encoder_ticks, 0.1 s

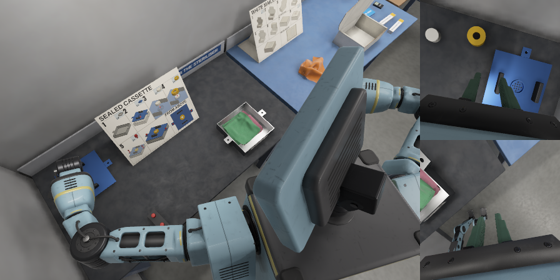R joints 115 56 -122 115 91 -69 -124, 395 -288 161, 0 0 -100, 2 -100 0, 22. L joints 67 84 -75 68 75 -79 107, 309 748 126, -16 27 -95, 88 48 -1, 37. Torso joints 513. Base. Camera -8 302 1089, 41 -12 -91, -24 -97 2
3352,2683,658,3357,3078,1262,632,22,2814,3001,1194,2827,2899,1149,3265,37,513,0,0,2048

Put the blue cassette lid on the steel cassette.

3352,2685,658,3355,3079,1262,628,22,2815,3004,1194,2834,2897,1148,3269,37,513,-5,15,2019
